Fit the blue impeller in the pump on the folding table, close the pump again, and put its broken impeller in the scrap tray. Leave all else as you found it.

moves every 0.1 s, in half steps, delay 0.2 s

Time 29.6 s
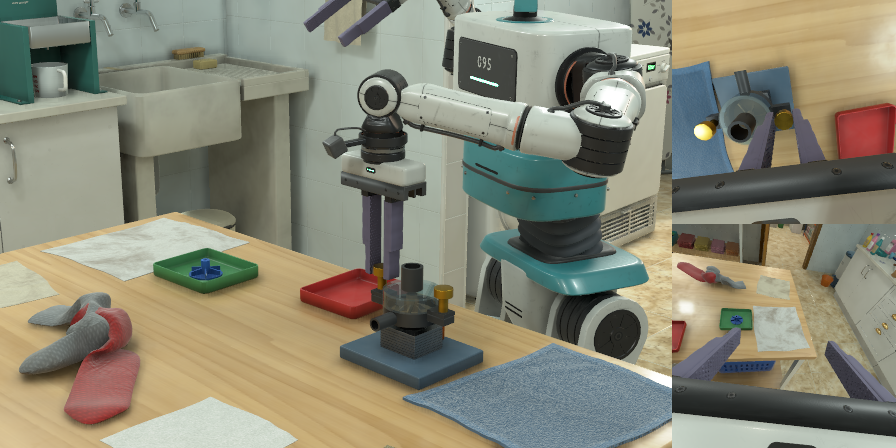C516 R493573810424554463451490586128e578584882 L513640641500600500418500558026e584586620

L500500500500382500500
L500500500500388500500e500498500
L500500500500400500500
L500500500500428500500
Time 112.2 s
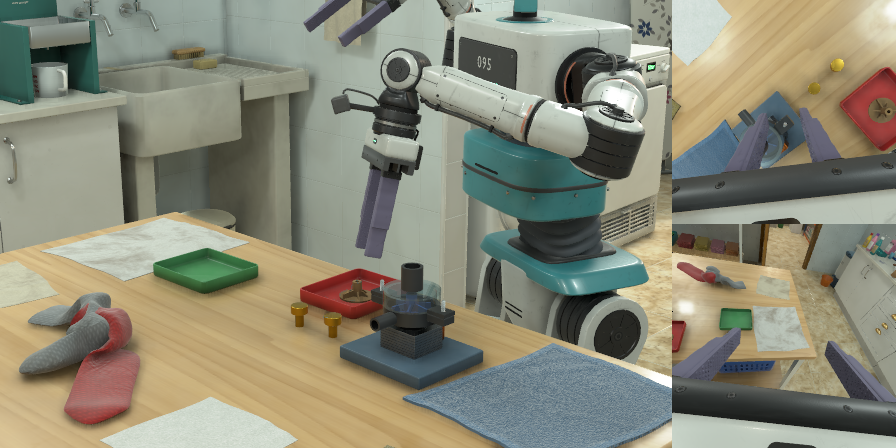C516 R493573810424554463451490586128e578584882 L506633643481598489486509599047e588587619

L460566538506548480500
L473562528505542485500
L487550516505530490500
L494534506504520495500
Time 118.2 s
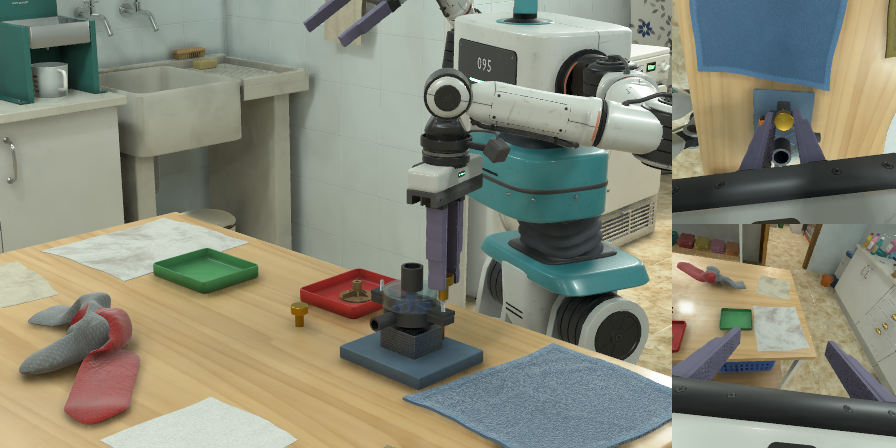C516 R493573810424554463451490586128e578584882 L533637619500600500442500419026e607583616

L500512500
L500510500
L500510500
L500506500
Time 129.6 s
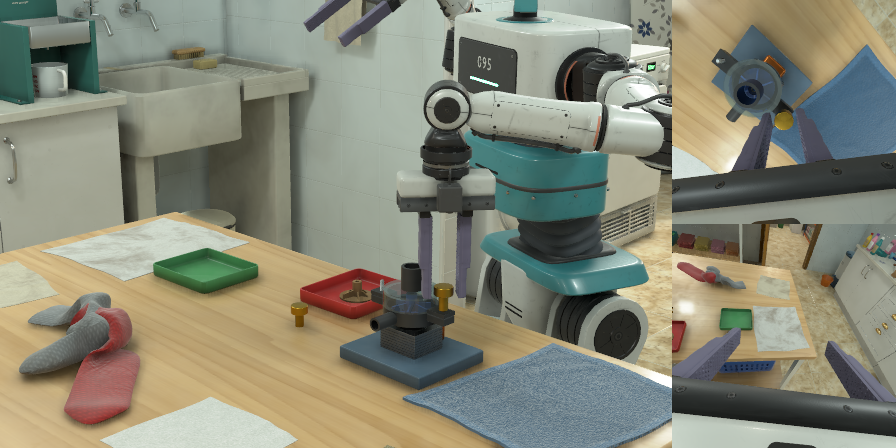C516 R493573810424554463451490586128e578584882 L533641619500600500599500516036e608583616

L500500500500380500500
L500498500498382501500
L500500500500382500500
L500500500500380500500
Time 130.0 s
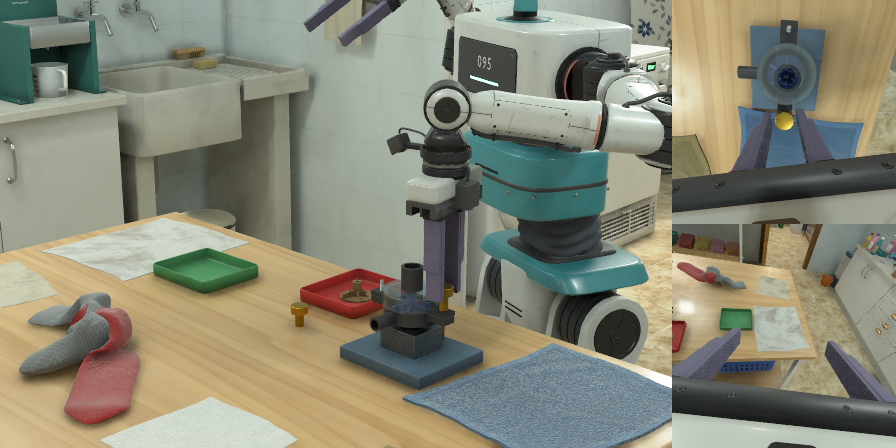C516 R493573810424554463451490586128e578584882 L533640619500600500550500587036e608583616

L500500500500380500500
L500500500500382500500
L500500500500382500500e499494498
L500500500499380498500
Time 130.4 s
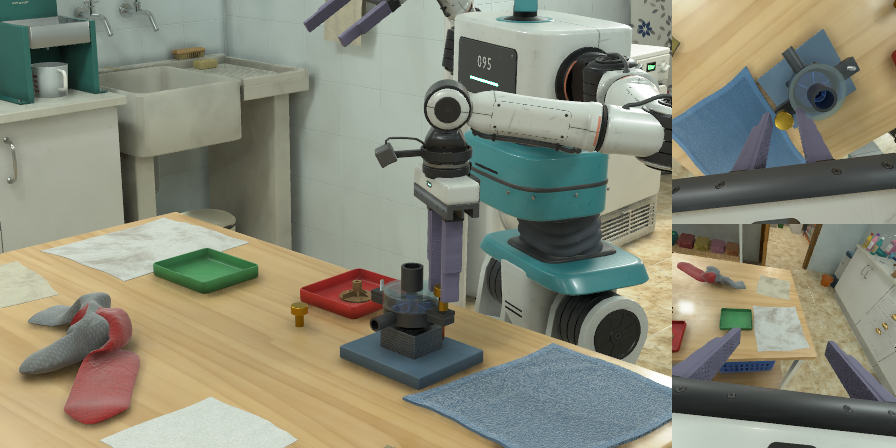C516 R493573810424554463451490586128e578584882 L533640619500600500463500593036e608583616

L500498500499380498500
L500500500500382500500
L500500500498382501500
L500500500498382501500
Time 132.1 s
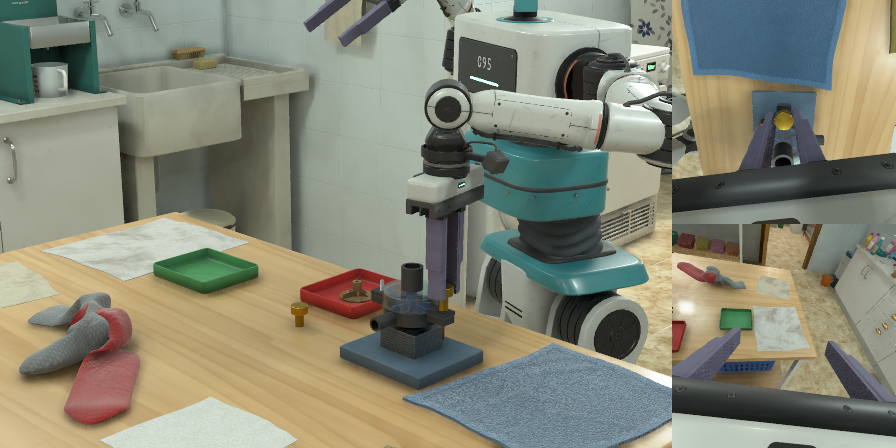C516 R493573810424554463451490586128e578584882 L533640619500600500435500424026e608583616

L500500500500618500500
L500500500502620499500
L500500500502620499500
L500500500500618500500
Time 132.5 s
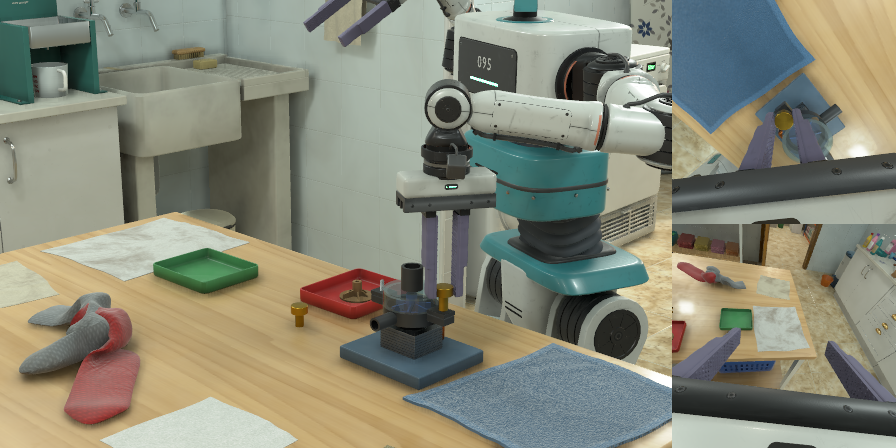C516 R493573810424554463451490586128e578584882 L533640619500600500400500493026e608583616

L500500500500618500500e502496499
L500500500500620500500
L500502500500620500500
L500502500500620500500
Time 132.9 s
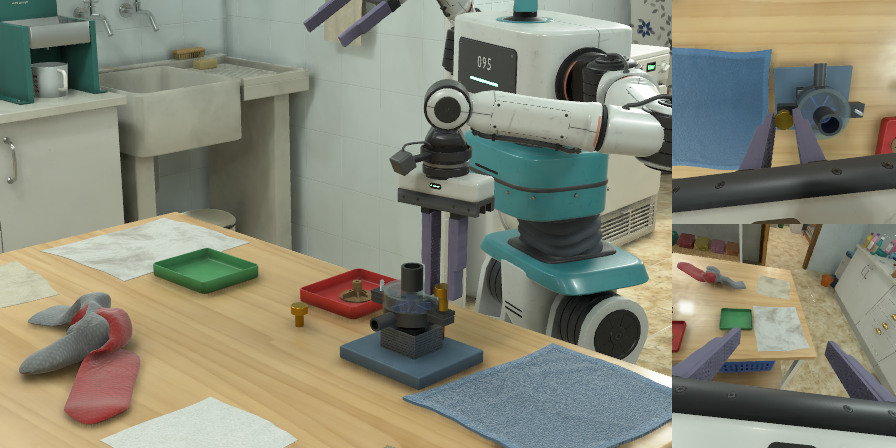C516 R493573810424554463451490586128e578584882 L533640619500600500440500580026e608583616

L500502500500618500500
L502502499500618500500
L502502499500620500500e502494499
L502502499500620500500
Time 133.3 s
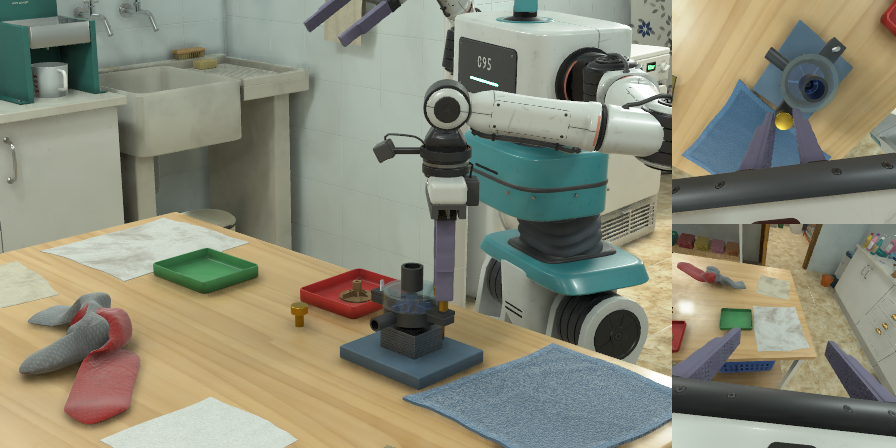C516 R493573810424554463451490586128e578584882 L533640619500600500514500599026e608583616

L502502499500618500500
L500502500500618500500
L500502500500620500500
L500502500500620500500
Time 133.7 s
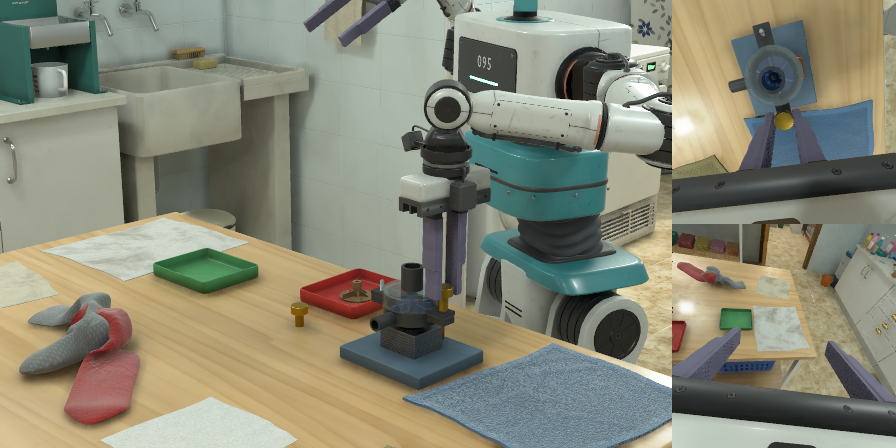C516 R493573810424554463451490586128e578584882 L533640619500600500586500551026e608583616

L500502500500620500500
L500502500502618499500
L499502498500608500500e499494498
L499502498500596500500
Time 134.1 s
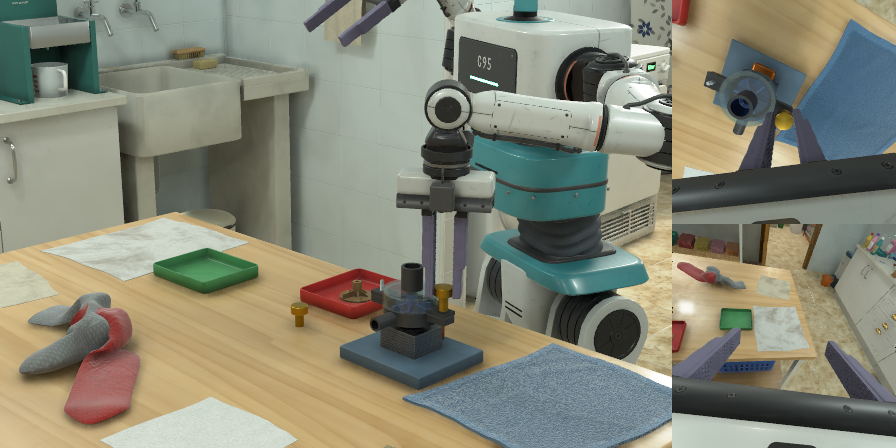C516 R493573810424554463451490586128e578584882 L533640619500600500594500465026e608584616

L499502498500562500500
L500502500500524500500
hold
hold
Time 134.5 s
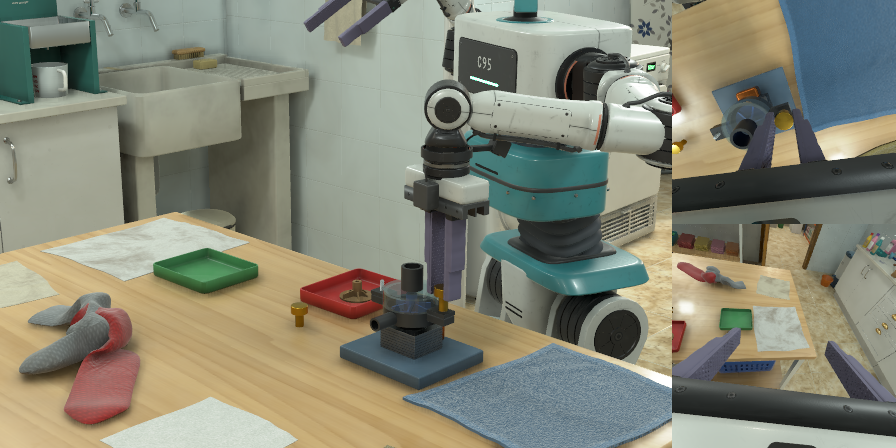C516 R493573810424554463451490586128e578584882 L533640619500600500550500413026e608583616

L499502498500500500510
hold
hold
L500502500500498500500
hold
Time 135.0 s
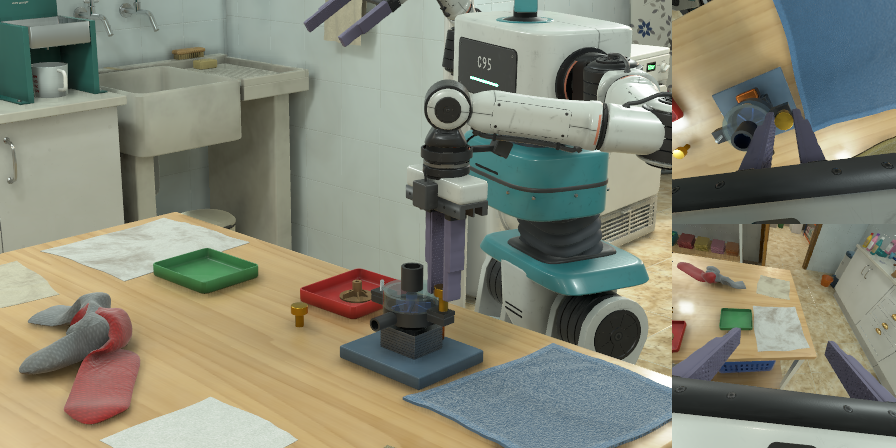C516 R493573810424554463451490586128e578584882 L533640619500600500549500413026e608583616

hold
L500498500500498500500
L500498500500470500500
L499500498500434500500
L500500500500406500500
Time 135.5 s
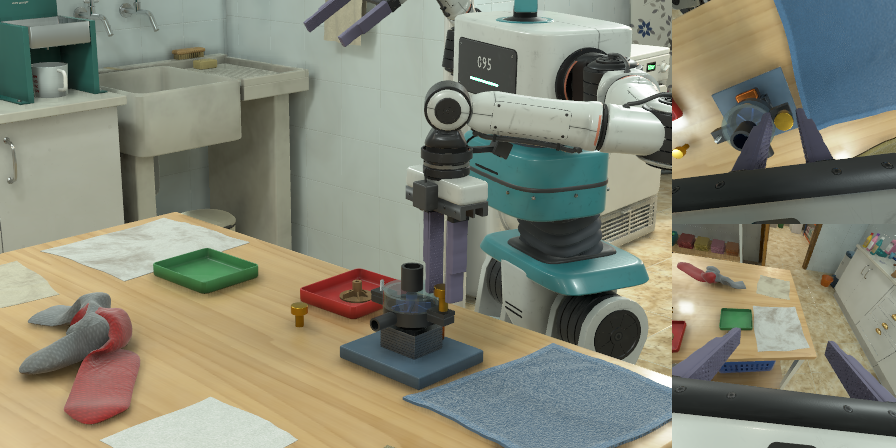C516 R493573810424554463451490586128e578584882 L534641619500600500550500413036e608583616

L500500500500390500500
L500500500500382500500
L500500500500380500500
L498500501500380500500e499492498
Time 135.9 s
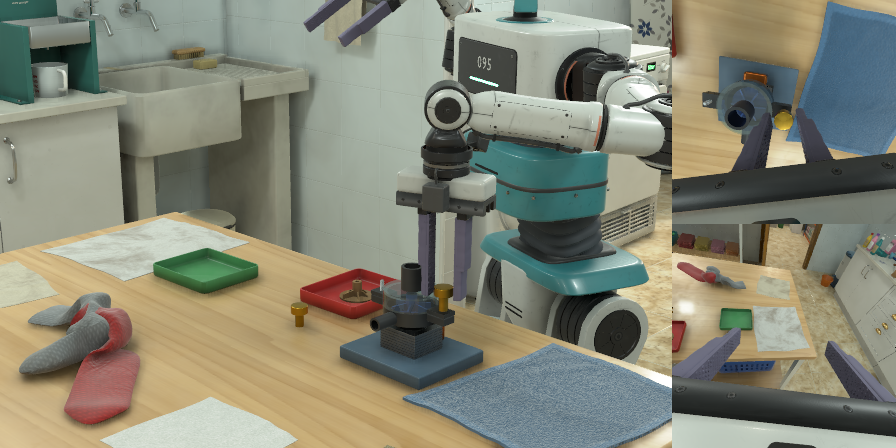C516 R493573810424554463451490586128e578584882 L534641619500600500592500461036e608583616

L498500501499382498500
L500498500500382500500
L502500499500380500500
L500500500498380501500
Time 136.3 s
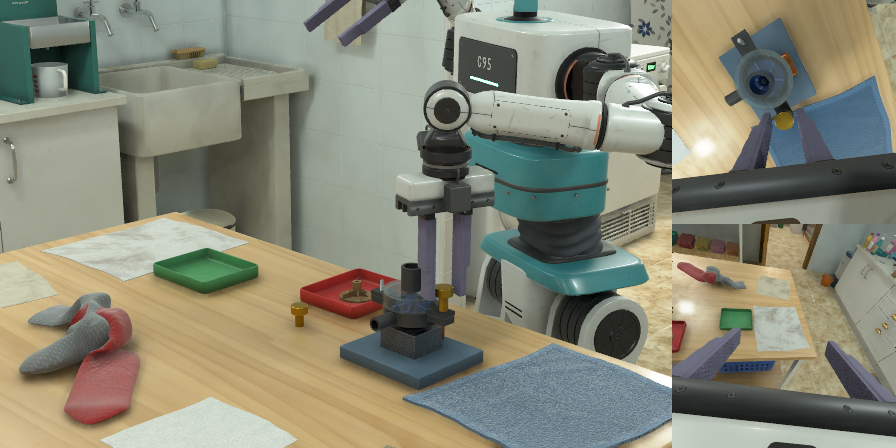C516 R493573810424554463451490586128e578584882 L533640619500600500588500547036e608583616

L500500500498382501500
L500500500500382500500
L500500500500380500500
L498500501500380500500
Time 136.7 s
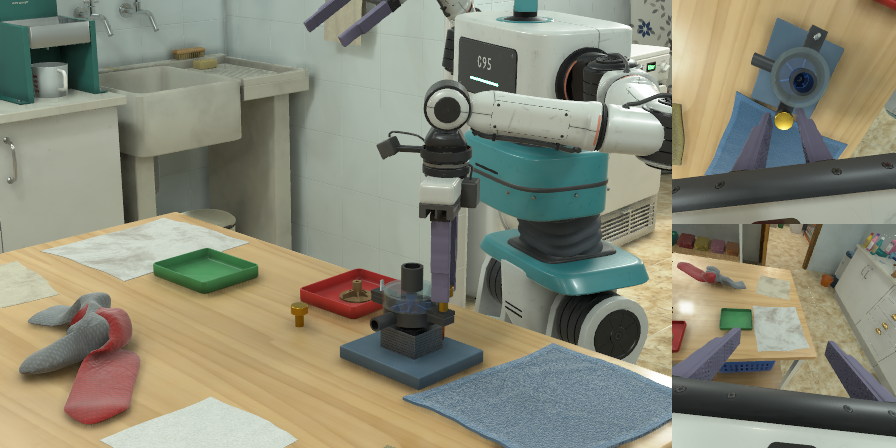C516 R493573810424554463451490586128e578584882 L533640619500600500519500598036e608583616

L500500500500382500500e502496499
L500500500500382500500
L500498500500380500500
L500500500499380498500
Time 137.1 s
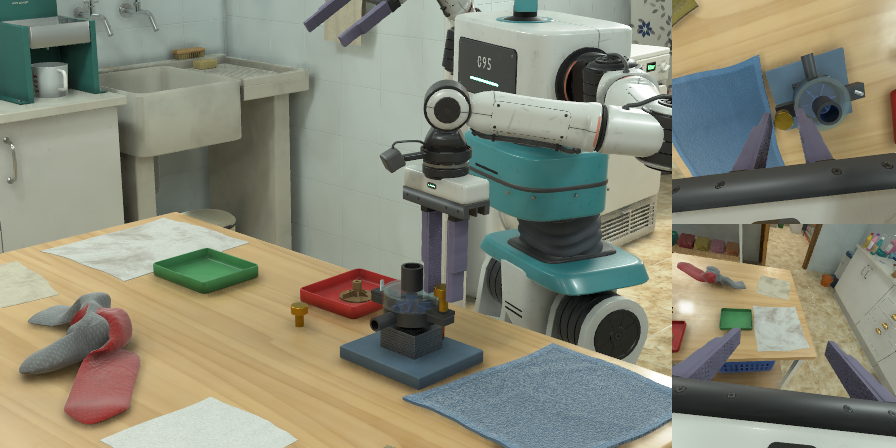C516 R493573810424554463451490586128e578584882 L533641619500600500435500576036e608583616

L500500500499382498500
L500500500500382500500
L502500499498382501500e502494499
L500500500500390500500
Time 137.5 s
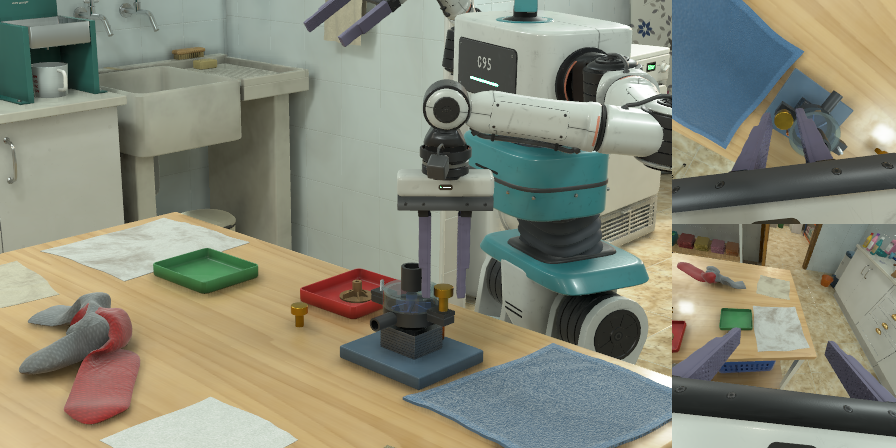C516 R493573810424554463451490586128e578584882 L533640619500600500400500497036e608584616

L498498501500406500484
L500500500500440500500
L500500500500476500500
hold
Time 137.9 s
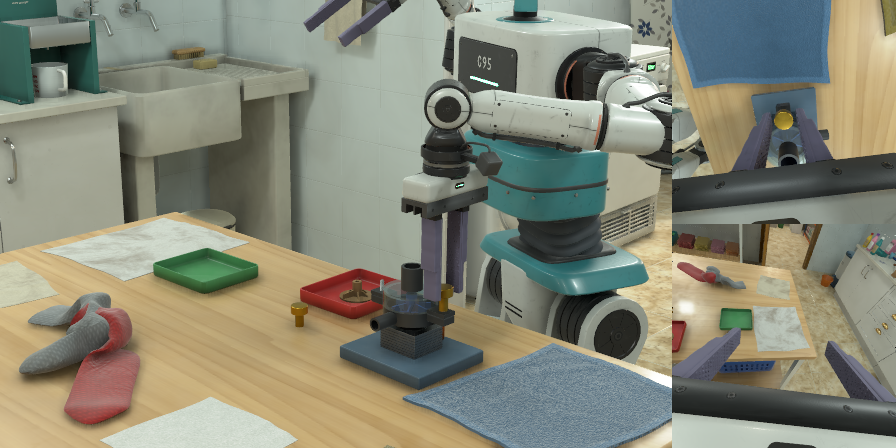C516 R493573810424554463451490586128e578584882 L533640619500600500433500426036e608583616

L500500500500502500500
L500500500500530500492
L500500500500568500500
L500500500500596500500
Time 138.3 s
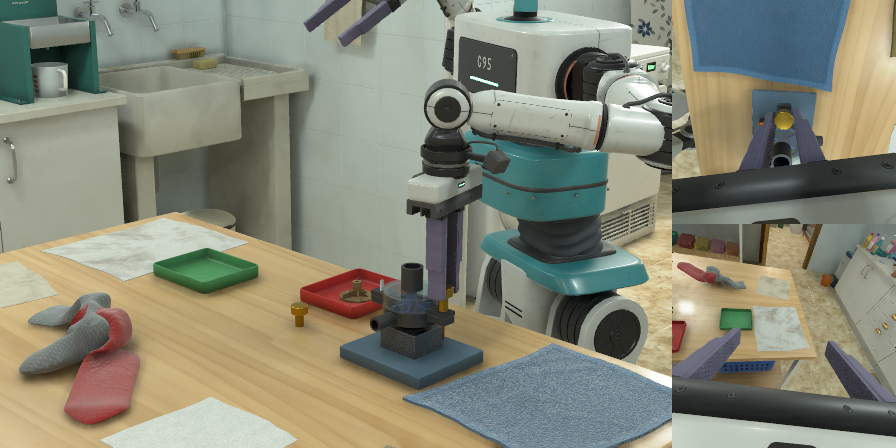C516 R493573810424554463451490586128e578584882 L533640619500600500441500419026e608583616

L500500500500610500500
L500502500500616500500
L500502500500620500500e502496499
L500502500500620500500
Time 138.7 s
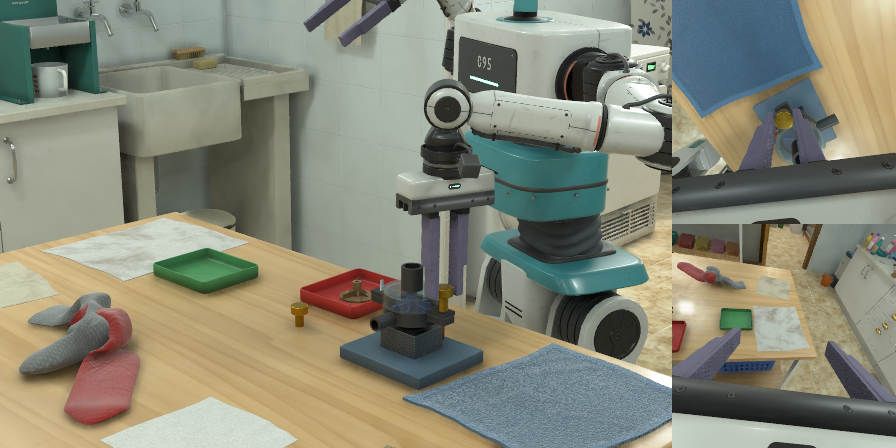C516 R493573810424554463451490586128e578584882 L533640619500600500404500471026e608583616

L500502500500618500500
L500502500500618500500
L500502500500620500500
L500502500500620500500
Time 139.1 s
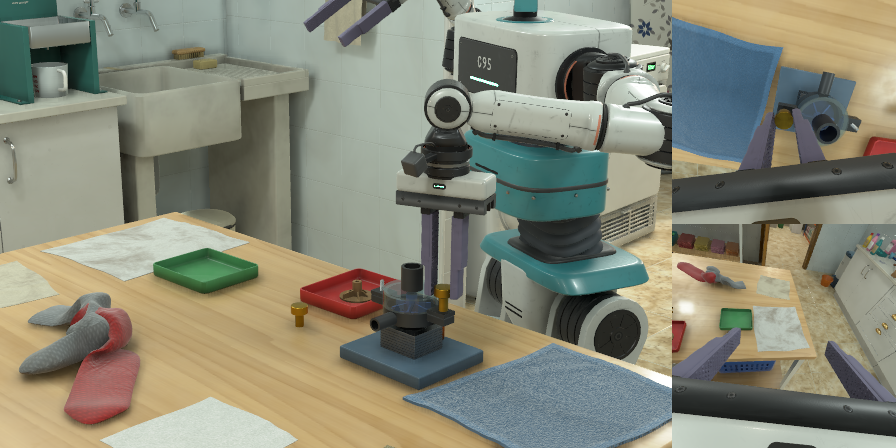C516 R493573810424554463451490586128e578584882 L533640619500600500417500556026e608583616

L500502500500620500500e499492498
L500502500502620499500
L500502500502618499500
L500502500500618500500
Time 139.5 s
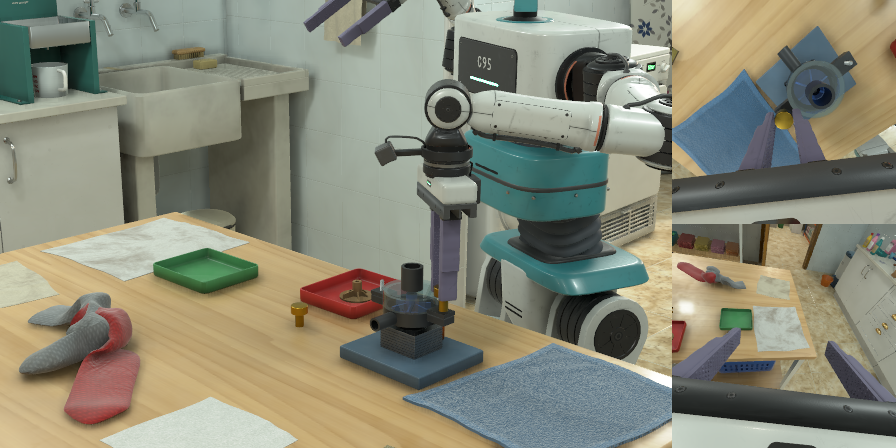C516 R493573810424554463451490586128e578584882 L533640619500600500492500600026e608583616

L500502500500620500500
L500502500500620500500
L500502500502618499500
L500502500502618499500
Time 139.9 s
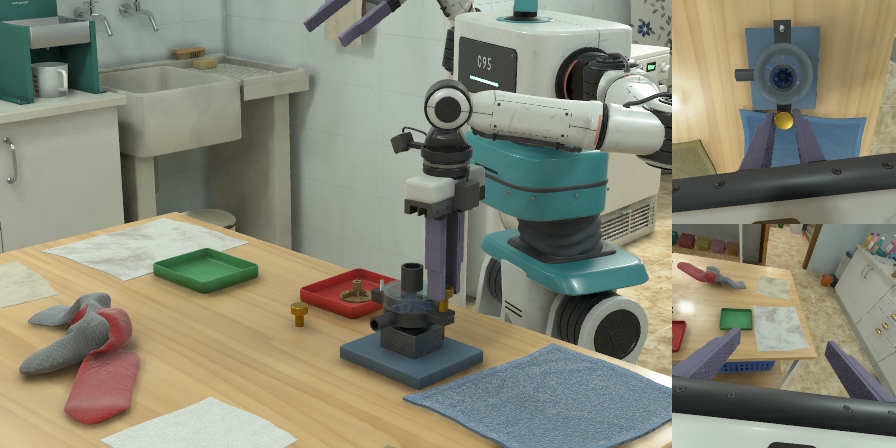C516 R493573810424554463451490586128e578584882 L533640619500600500580500560026e608583616

L500502500500620500500
L500502500500620500500
L500502500500618500500e502496499
L500502500500610500500
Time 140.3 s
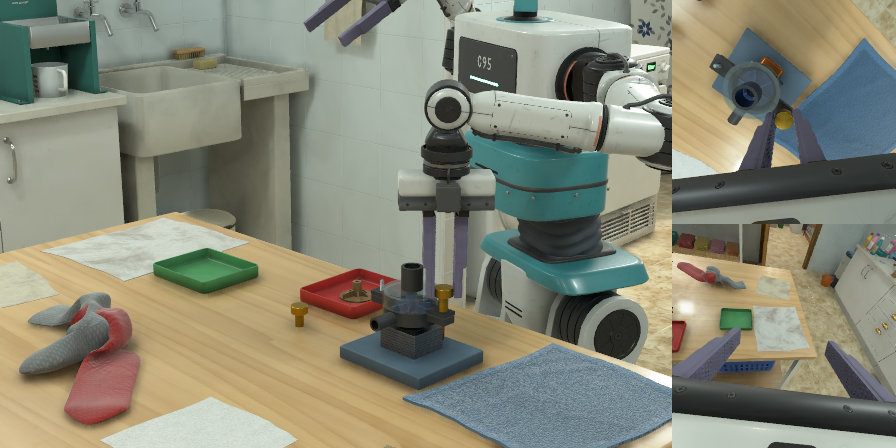C516 R493573810424554463451490586128e578584882 L533640619500600500599500486026e608584616

L500502500500596500500
L500502500500560500500
L500502500500524500500
hold
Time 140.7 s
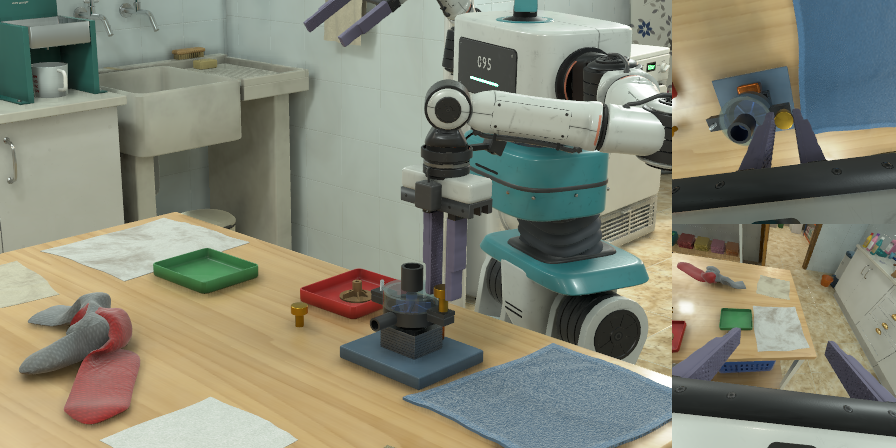C516 R493573810424554463451490586128e578584882 L533640619500600500558500419026e608583616

hold
L500502500500498500510
hold
hold
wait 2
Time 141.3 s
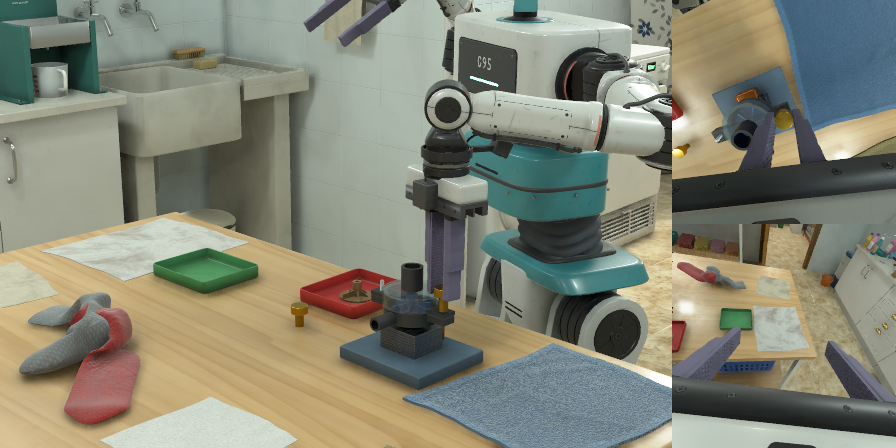C516 R493573810424554463451490586128e578584882 L533640619500600500549500413026e608583616

hold
L500498500500498500500
L500498500500470500500
L500498500500434500500
L500500500500406500500
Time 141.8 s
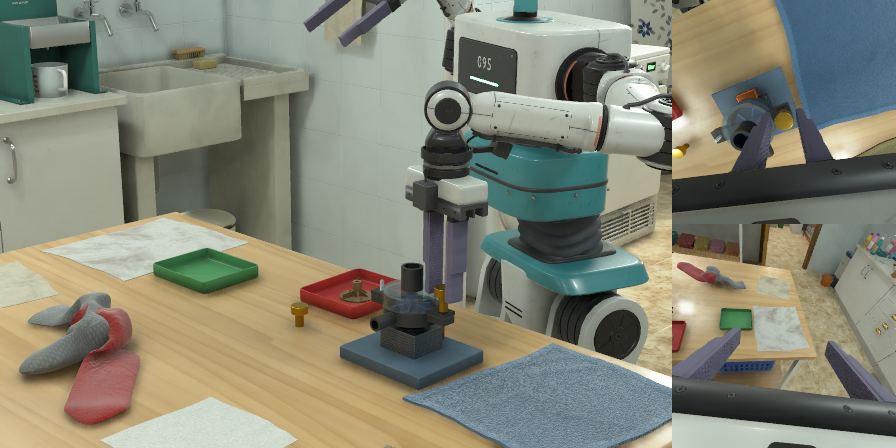C516 R493573810424554463451490586128e578584882 L533641619500600500552500415036e608583616

L500500500500390500500e502496499
L500500500500382500500
L500500500500380500500
L500502500500380500500
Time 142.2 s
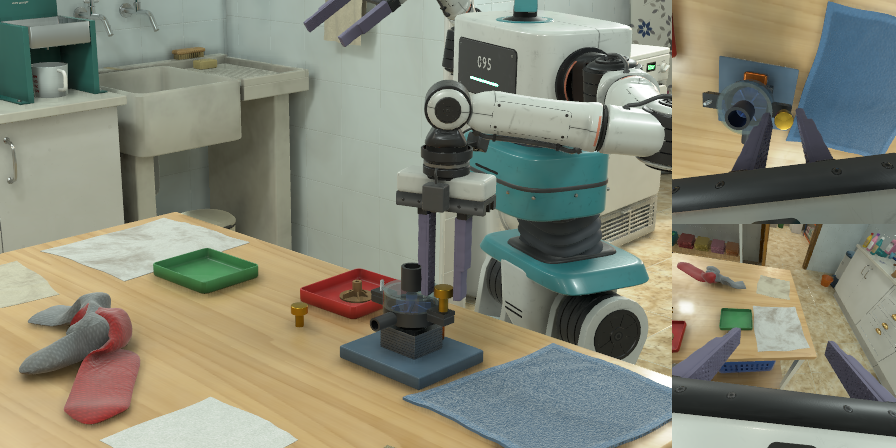C516 R493573810424554463451490586128e578584882 L533640619500600500596500471036e608583616

L500500500500382500500
L500498500500382500500
L500500500500380500500e499492498
L500500500500380500500
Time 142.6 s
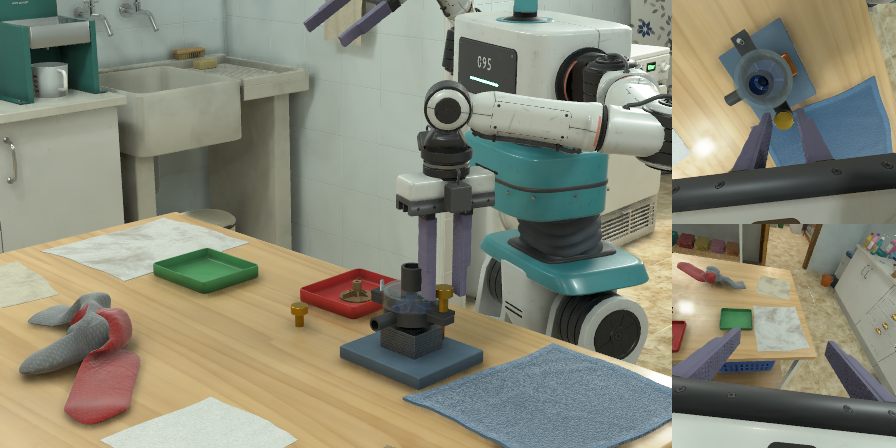C516 R493573810424554463451490586128e578584882 L533641619500600500588500547036e608583616

L499498498500382500500
L500500500500382500500
L500500500500380500500
L500500500500380500500
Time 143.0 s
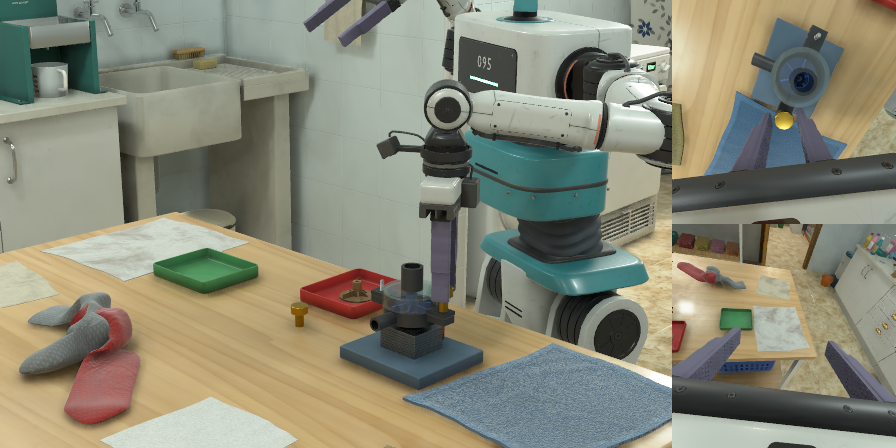C516 R493573810424554463451490586128e578584882 L533640619500600500519500598036e608583616

L500500500499382498500
L500500500499382498500
L500500500498380501500
L500500500498380501500e502496499
